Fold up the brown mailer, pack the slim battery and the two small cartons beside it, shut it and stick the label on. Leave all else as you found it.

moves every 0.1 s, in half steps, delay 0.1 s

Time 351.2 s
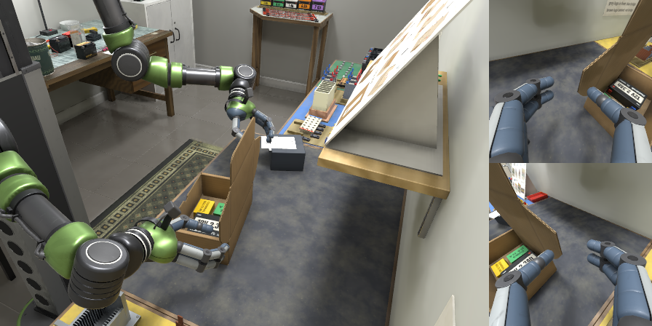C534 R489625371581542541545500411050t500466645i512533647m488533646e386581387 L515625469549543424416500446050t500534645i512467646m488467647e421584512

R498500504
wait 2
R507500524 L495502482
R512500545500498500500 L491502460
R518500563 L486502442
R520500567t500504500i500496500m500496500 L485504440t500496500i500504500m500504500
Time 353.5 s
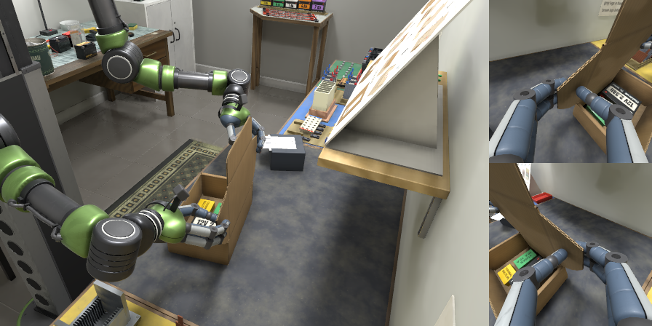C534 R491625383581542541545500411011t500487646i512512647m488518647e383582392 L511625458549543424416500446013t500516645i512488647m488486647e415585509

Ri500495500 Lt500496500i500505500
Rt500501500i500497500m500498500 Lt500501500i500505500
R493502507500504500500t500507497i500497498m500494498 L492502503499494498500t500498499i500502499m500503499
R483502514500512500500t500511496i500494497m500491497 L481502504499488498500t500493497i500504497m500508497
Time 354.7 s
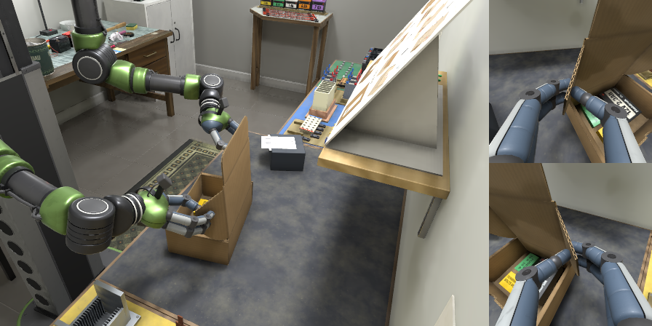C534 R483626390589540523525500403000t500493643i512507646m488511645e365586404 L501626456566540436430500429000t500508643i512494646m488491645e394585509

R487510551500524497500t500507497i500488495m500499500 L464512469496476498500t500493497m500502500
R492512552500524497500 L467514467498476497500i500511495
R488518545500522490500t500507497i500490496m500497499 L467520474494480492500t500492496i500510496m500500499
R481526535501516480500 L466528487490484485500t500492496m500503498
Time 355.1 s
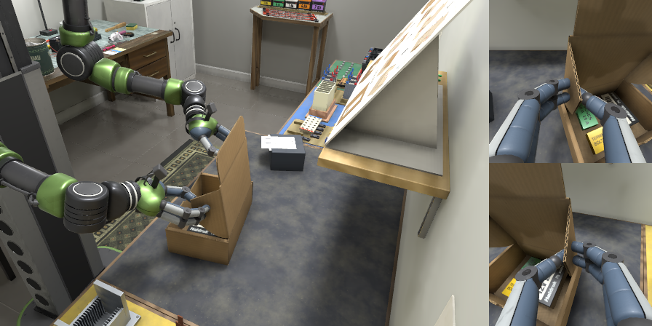C534 R481627398592538508509500400000t500492644i512509646m488509644e353585409 L495627450576538447442500418001t500510644i512491646m488493645e382583512

R473536524501512470500 L464538498486490476500
R470542516500508466500 L465546505483492473500
R470546514499508464500 L467550509484492470500
R474548511499508464500 L473554510483492468500
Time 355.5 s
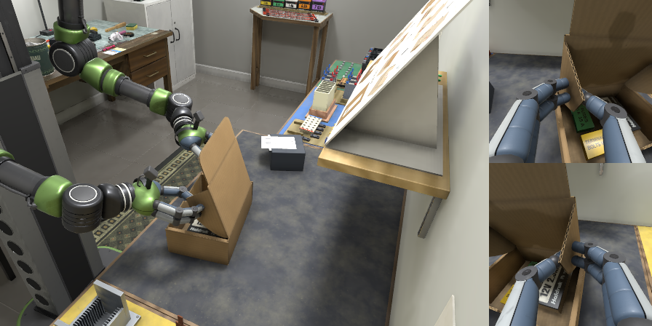C534 R477631400597525502502500400000t500491645i512509646m488508644e349585410 L491630450583525450448499414001t500510644i512490646m488493644e379583514

R478550511499508464500 L475556510483492468500
R481552508499508464500 L480558509484492467500
R487544506498508470500 L486548508489494474500
R493530505498506480500i500491498m500498499 L493534507493496483500
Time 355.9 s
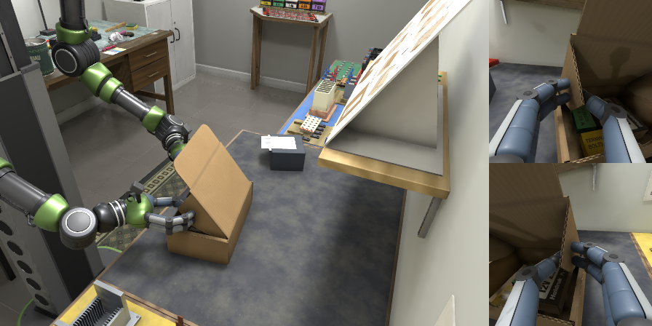C534 R473637401600505497497500400000t500491645i512508645m488508644e351585409 L486637451588504453453499412000t500510644i512492646m488493644e382583514

hold
hold
hold
Rm500497498
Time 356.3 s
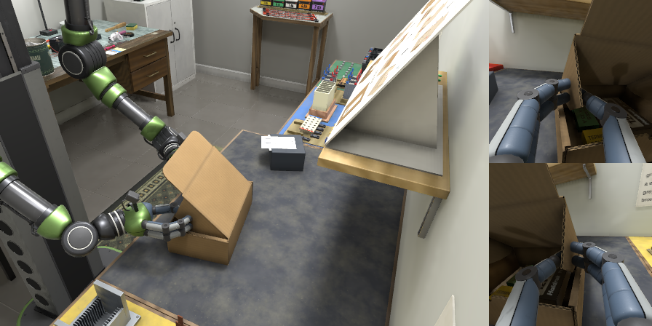C534 R471641401600496494494500400000t500491645i512507645m488508644e354586408 L485640452589496455455500411000t500510644i512493645m488493644e386584514

Rt500511494i500489496m500495497 Lt500494498i500508498
Rt500518490i500484493m500489494 Lt500498499i500503499m500501499
Rt500519489i500483493 L501506502t500501500i500499500m500499500
R503500505t500519489m500489495 L500506503t500502500i500498500m500498500
Lt500503500i500497500m500496500
R503500505 L499504506t500504500i500497500m500495500
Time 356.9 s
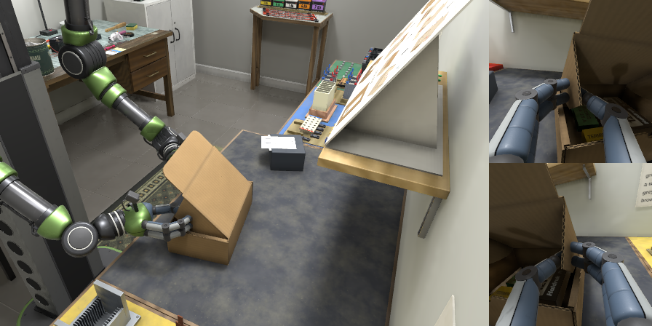C534 R471641401600496494494500400000t500492644i512506645m488507643e354586408 L485641452589496454454500411004t500511645i512490646m488491644e385584514

L496504508t500509500i500490500m500489501
L480502514i500489500m500487502
L463498524t500506501i500489500m500487502
L449496531t500503501i500496501m500495502
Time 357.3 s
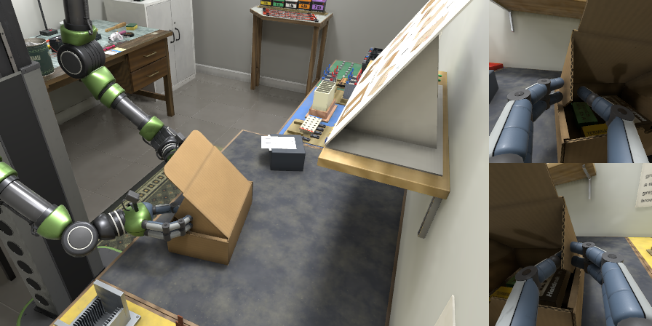C534 R472640401600496494494500400000t500492644i512506645m488507643e354586408 L483641452589497454454500411023t500520645i512480646m488480645e384584514

L441492534i500500501m500500501
L441476531502502506500t500501500m500503500
L442458526505502514500i500502500
L444440515510506525500
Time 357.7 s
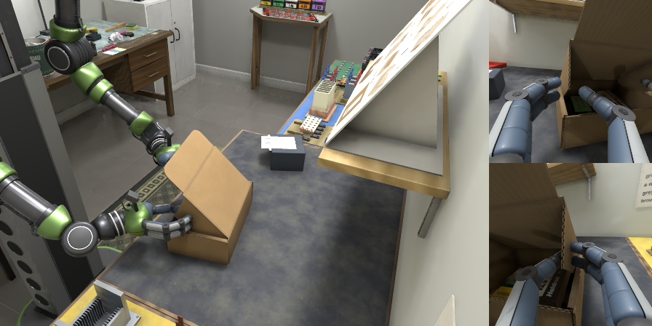C534 R472640401600496494494500400000t500492644i512506645m488507643e354586408 L474639456589499454454500411027t500522645i512478647m488478647e375582515

L447428505513506535500
L454424498517506542500
L461426493518504543500
L470428489519502545500
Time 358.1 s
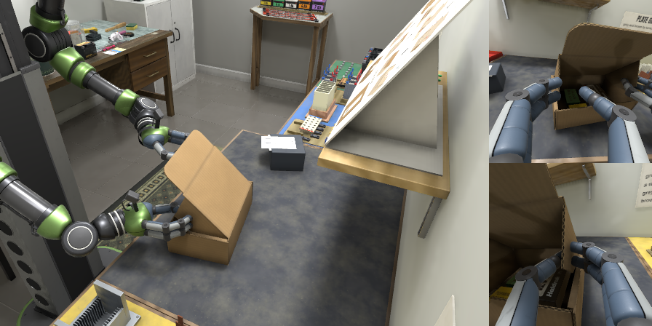C534 R471640401600496494494500400000t500492644i512506645m488507643e354586408 L464628456585520451451498413026t500522645i512479647m488478646e359574520

Ri500484494m500488494 L476432487519500545500
L484436484519500545500
L492442481521498544500
L499446478521496544500
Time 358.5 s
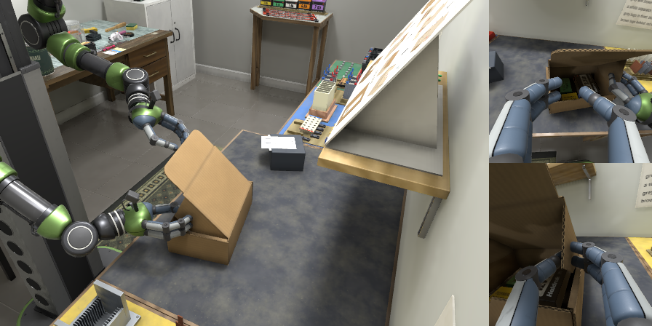C534 R471640401600496494494500400000t500492644i512506645m488507643e354586408 L460618452576545454451495413026t500522645i512479647m488478646e353569531

L503452476522494545500
L506456474522492545500
L509460471522492545500
L513462466524490544500
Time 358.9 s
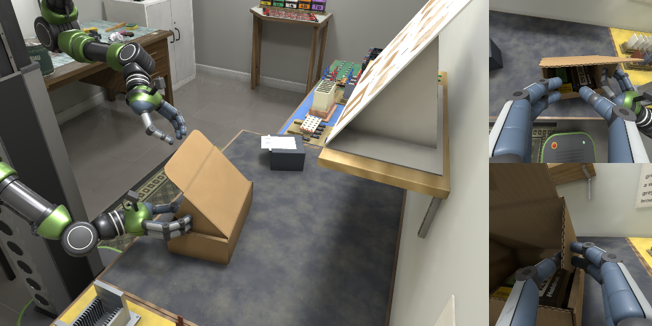C534 R472640401600496494494500400000t500492644i512506645m488506643e354586408 L459610447564567462454494412026t500522645i512479647m488478646e361572536

L516466464524490544500
L521468461524488544500
L524472458522486545500
L530476452522484545500
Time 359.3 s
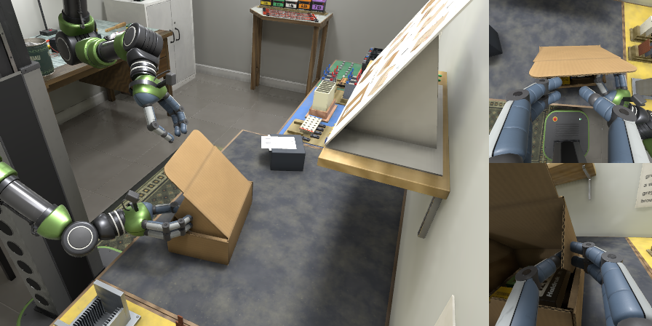C534 R472640401600496494494500400000t500492644i512506645m488506643e354586408 L461605440547585475460495409026t500522645i512479647m488478646e377580529

L532482445522482545500
L539490434521478544500
L543500426519478541500
L543514428514482530500
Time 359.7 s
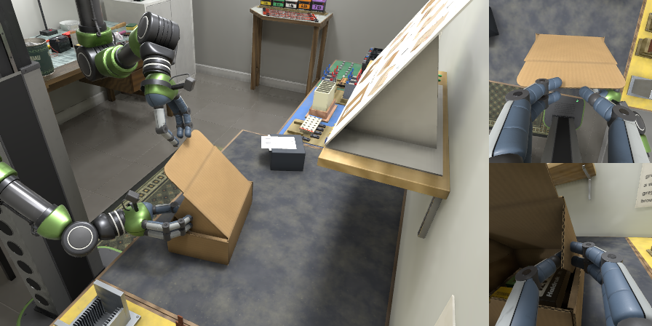C534 R472640401600496494494500400000t500492644i512506645m488506643e354586408 L466602431527596490470498405026t500522645i512479647m488478646e398586513

L536526440507488517500
L523526464503492508500
L513516484500496503500
hold
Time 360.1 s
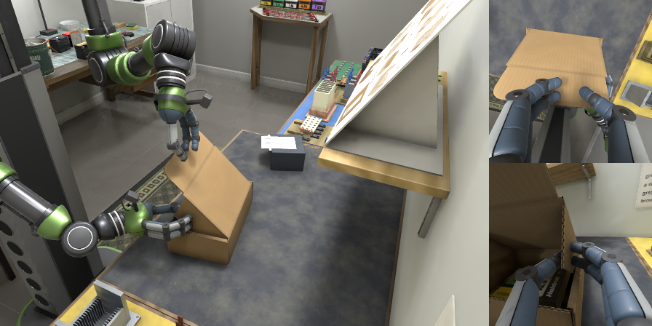C534 R472640401600496494494500400000t500492644i512506645m488506643e354586408 L471605421517598496477500403026t500522645i512479647m488478646e410585501

L501504502
hold
hold
L481516508496500488500
Ri500485494m500487493 L465528513494500477500
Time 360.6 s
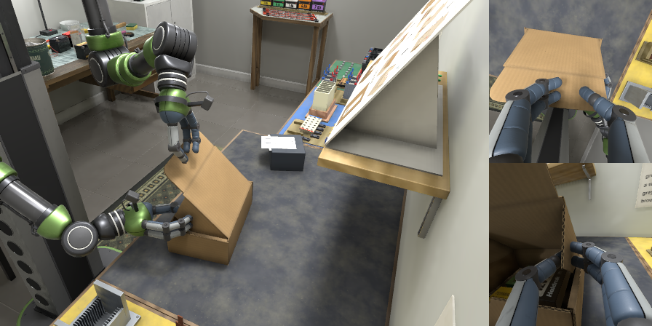C534 R472640401600496494494500400000t500492644i512506645m488506643e354586408 L471606421517598496478500403026t500522645i512479647m488478646e411585500

L454540515493500466500
L455542517491500463500
L462548515491500460500
L467552516490500461500
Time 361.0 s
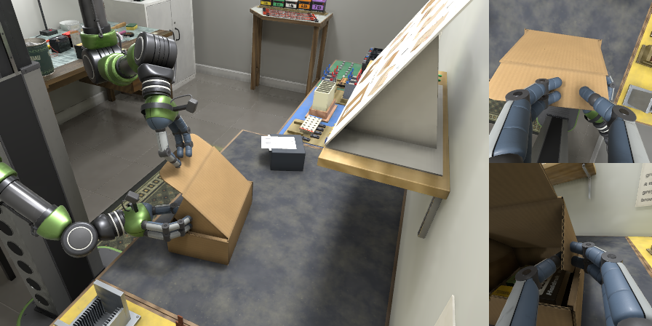C534 R471641401600496494494500400000t500492644i512506645m488506643e354586408 L466610422531595493478500402026t500522645i512479647m488478646e401586510

L475558513490500461500m500501501
L481562511490500461500
L491564509490500461500
Ri500486496 L499564506491502463500
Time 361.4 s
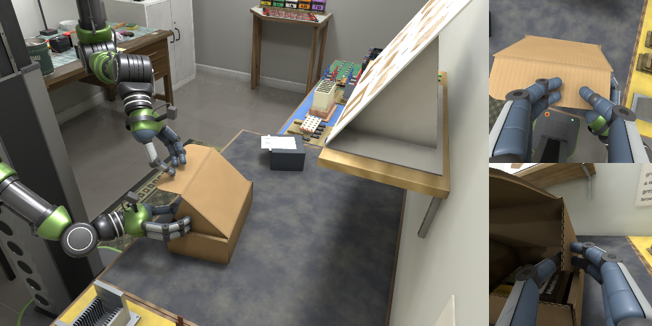C534 R471641401600496494494500400000t500492644i512506645m488506643e354586408 L462618423551585488478500402026t500522645i512479647m488479646e394584522

L505558504493502473500
L510554503m500499501
L514548502m500498501
L516544501
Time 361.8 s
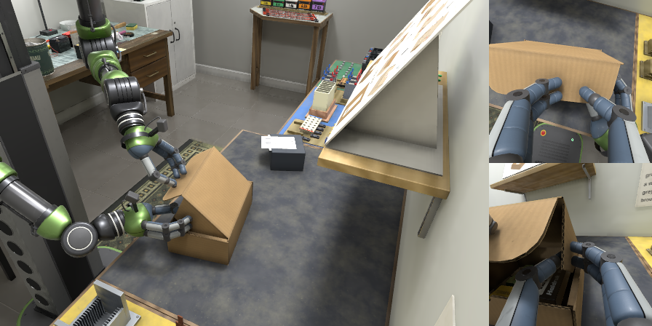C534 R471641401600496494494500400000t500492644i512506645m488506643e354586408 L462626423565575485477500403025t500522645i512479647m488481646e392583528

L514534502
Lm500500499
Li500498501
hold
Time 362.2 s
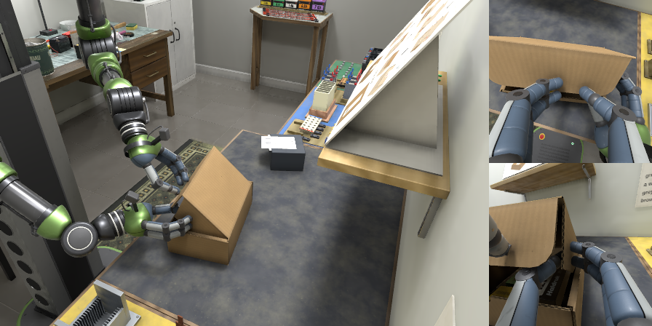C534 R471641401600496494494500400000t500492644i512506646m488506643e354586408 L464631423565574485477500403025t500522645i512481646m488479647e392583528

hold
Li500497501
Rt500510495i500492497m500493496 L509502506504504499500t500509500i500487501m500491500
R505502507t500499500i500499500m500499500 L513496508513508498500t500517500i500476500m500483500
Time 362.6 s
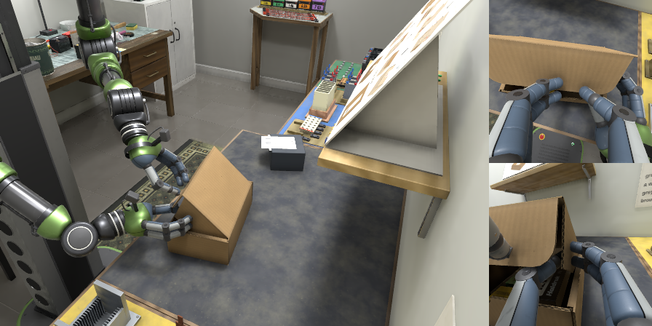C534 R471640401600496494494500400000t500492644i512506646m488506643e354586408 L464631423565574485477500403025t500522645i512480646m488479646e392583527

R505504507t500499500i500501500m500502500 L518490512519514496500t500524500i500465499m500476500
Rt500498499i500503500m500503500 L519486513525516494500t500525500i500459497m500474500
R503506505t500497499i500504500m500504500 L519486513528518495500i500464496m500482500
R503506505t500492500i500510500m500509501 L518488512528518495500t500513500i500482498
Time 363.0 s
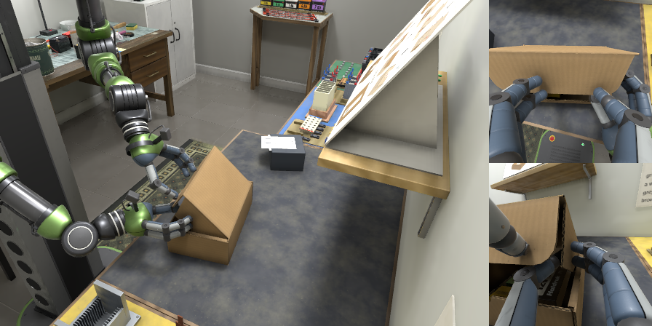C534 R471641401600496494494500400003t500489644i512509646m488509643e354586408 L465629424566574488471511405082t500547646i512444645m488453647e392584526

R492508503t500492501i500511500m500512502 L514490510528518495500t500508500i500504502
R473510504i500511501m500513503 L513492508528518495500t500506499i500513503
R450510501t500497501i500505501m500507503 L512492506530516494500i500513503
R428508499i500500501m500500502 L512492506530516494500
